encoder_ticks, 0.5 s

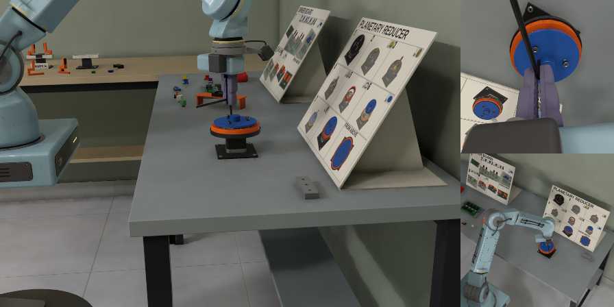R joints -14 41 -44 99 18 63 79, 562 -140 121, 1 0 -100, -63 78 -1, 3. Torso joints 416. Camera 469 -1267 349, 8 95 -29, 100 -9 -2
1891,2513,1543,3179,2251,2766,2946,3,416

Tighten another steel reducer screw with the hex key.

2020,2461,1757,3154,2090,2724,2385,0,416
